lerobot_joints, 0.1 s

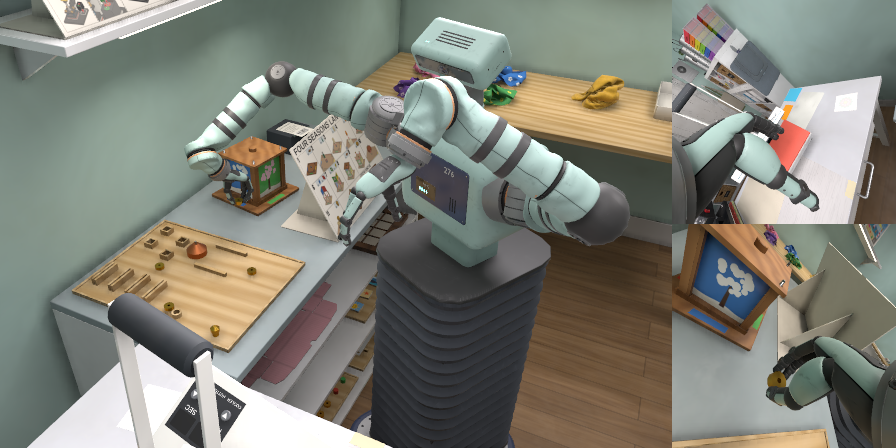R joints 92 83 -125 80 -97 109 -36, 340 -530 114, 0 1 -100, -100 -1 0, 17, tips 13 24 104, 20 53 105, 5 54 105. L joints 114 80 -65 97 131 -113 82, 470 260 512, 0 0 -100, -100 0 0, 81, tips 13 10 103, 18 -89 104, 3 -90 105. Torso joints 309. Base. Camera 952 886 1036, -46 -69 -55, -83 55 0
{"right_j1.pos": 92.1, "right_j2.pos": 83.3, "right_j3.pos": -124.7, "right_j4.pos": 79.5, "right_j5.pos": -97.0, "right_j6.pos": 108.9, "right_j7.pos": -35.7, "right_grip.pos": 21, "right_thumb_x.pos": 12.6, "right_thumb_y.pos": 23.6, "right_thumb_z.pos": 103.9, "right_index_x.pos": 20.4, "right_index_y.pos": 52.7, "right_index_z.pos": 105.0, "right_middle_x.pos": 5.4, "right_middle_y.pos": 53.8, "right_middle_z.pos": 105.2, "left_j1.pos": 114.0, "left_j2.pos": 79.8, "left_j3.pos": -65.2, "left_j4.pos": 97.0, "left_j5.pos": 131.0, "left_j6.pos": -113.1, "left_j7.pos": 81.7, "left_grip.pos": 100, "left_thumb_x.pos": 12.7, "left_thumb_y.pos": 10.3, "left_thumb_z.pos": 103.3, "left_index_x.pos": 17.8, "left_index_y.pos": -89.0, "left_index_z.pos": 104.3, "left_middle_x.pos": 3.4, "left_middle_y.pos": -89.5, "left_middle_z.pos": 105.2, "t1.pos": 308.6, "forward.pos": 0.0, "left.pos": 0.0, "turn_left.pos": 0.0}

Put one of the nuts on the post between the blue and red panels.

{"right_j1.pos": 95.0, "right_j2.pos": 86.9, "right_j3.pos": -124.9, "right_j4.pos": 85.3, "right_j5.pos": -109.2, "right_j6.pos": 109.3, "right_j7.pos": -46.3, "right_grip.pos": 3, "right_thumb_x.pos": 13.7, "right_thumb_y.pos": 36.2, "right_thumb_z.pos": 100.3, "right_index_x.pos": 19.2, "right_index_y.pos": 46.2, "right_index_z.pos": 103.1, "right_middle_x.pos": 5.0, "right_middle_y.pos": 47.0, "right_middle_z.pos": 102.8, "left_j1.pos": 114.1, "left_j2.pos": 79.8, "left_j3.pos": -65.2, "left_j4.pos": 97.0, "left_j5.pos": 131.0, "left_j6.pos": -113.1, "left_j7.pos": 81.7, "left_grip.pos": 100, "left_thumb_x.pos": 12.7, "left_thumb_y.pos": 10.3, "left_thumb_z.pos": 103.3, "left_index_x.pos": 17.8, "left_index_y.pos": -89.0, "left_index_z.pos": 104.3, "left_middle_x.pos": 3.4, "left_middle_y.pos": -89.5, "left_middle_z.pos": 105.2, "t1.pos": 308.4, "forward.pos": -0.1, "left.pos": 0.0, "turn_left.pos": 0.0}
